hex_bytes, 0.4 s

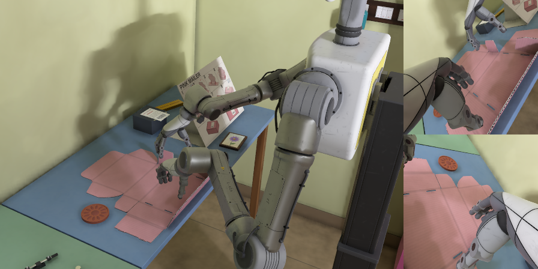R -67 925 1441, 13 99 1, -98 13 -12, 96, tips 9 -5 134, 25 108 136, 6 107 136, -11 108 131. L -59 917 1211, -7 99 11, 57 13 -81, 68, tips 12 -9 134, 25 -93 135, 6 -94 135, -11 -94 131. Base. Camera 1051, 2 51 86, 100 -3 0

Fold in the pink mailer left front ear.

91180888979578C47612D800800800800800800800800800800800800810A337F984B7BC492568800800800800800800800800800800800800800800800
